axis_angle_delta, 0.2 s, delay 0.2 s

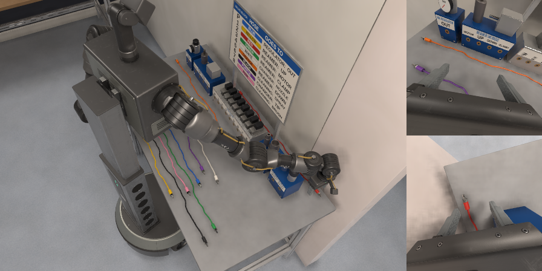R 482 -692 64, -1 -3 -100, -97 24 0, 68. L 377 236 119, 81 -5 -58, -7 -100 0, 110. Base. Camera -351 -858 1437, 38 43 -82, 75 -66 0

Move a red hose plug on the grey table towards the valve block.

right position: 0.2 0.7 -2.7; rotation: -0.61 0.79 0.01 0.5; gripper: 7.4
left position: 0.0 0.0 0.0
base: 0.0 0.0 0.0
